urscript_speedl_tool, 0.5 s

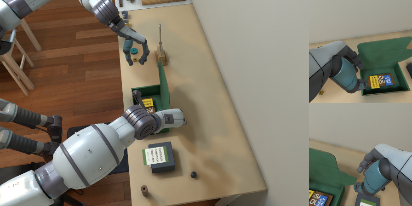R 31 801 442, -7 92 38, 99 4 10, 32, tips 21 31 154, 30 84 155, 6 84 154. L -107 766 739, -5 92 -39, -91 -20 -35, 32, tips 21 -32 153, 30 -84 154, 6 -84 154. Base. Camera 1079, -2 84 55, 100 3 0

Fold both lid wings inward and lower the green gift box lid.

speedl(in_tool([0.012, 0.042, 0.039, 0.00, 0.08, -0.09]), a=5) # right
rq_move(187) # right
set_thumb([0.000, 0.000, 0.000]) # right
set_index([0.000, 0.000, 0.000]) # right
set_middle([0.000, 0.000, 0.000]) # right
speedl(in_tool([-0.098, -0.193, -0.036, 0.10, 0.10, 0.28]), a=5) # left
rq_move(185) # left
set_thumb([0.000, 0.000, 0.000]) # left
set_index([0.000, 0.000, 0.000]) # left
set_middle([0.000, 0.000, 0.000]) # left
set_base([0.000, 0.000, 0.000])
